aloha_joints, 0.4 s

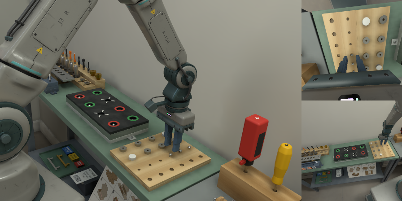R joints 5 34 -10 113 11 34 -9, 511 -106 58, 0 1 -100, 23 97 0, 26. Torso joints 530. Base. Camera -146 -526 552, 72 56 -42, 64 -77 6
[0.088, 0.597, -0.180, 1.979, 0.190, 0.587, -0.163, 0.24, 0.530, 0.000, 0.000, 0.000]

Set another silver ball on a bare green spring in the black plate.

[0.091, 0.610, -0.177, 1.980, 0.193, 0.572, -0.165, 0.24, 0.530, 0.000, 0.000, 0.000]
